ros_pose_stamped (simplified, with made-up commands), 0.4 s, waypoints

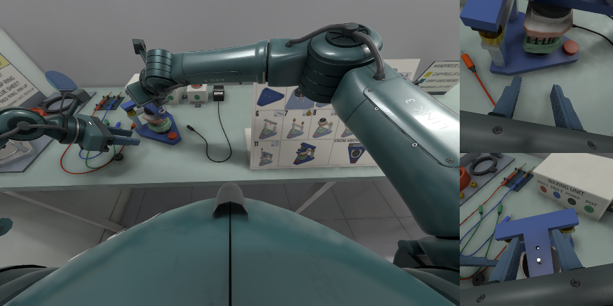R 528 258 134, 51 60 -62, 76 -65 0, 44. L 437 310 55, 51 -47 -72, -69 -72 -1, 42. Base. Head 0 52. Camera 104 0 404, 62 0 -79, 0 -100 0
right_pose: {position: {x: 0.5277, y: 0.2581, z: 0.1336}, orientation: {x: -0.817, y: -0.376, z: -0.396, w: 0.182}}
right_gripper: {position: 0.0443}
left_pose: {position: {x: 0.4374, y: 0.3096, z: 0.0550}, orientation: {x: 0.860, y: -0.349, z: 0.349, w: 0.133}}
left_gripper: {position: 0.0424}
base: {forward: 0.0000, left: 0.0000, turn_left: 0.000}
head: {pan: 0.001, tilt: 0.908}

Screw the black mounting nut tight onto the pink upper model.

right_pose: {position: {x: 0.5133, y: 0.1795, z: 0.2424}, orientation: {x: -0.826, y: -0.367, z: -0.391, w: 0.172}}
left_pose: {position: {x: 0.4220, y: 0.3281, z: 0.0662}, orientation: {x: 0.835, y: -0.503, z: 0.217, w: 0.046}}
base: {forward: 0.0000, left: 0.0002, turn_left: 0.000}
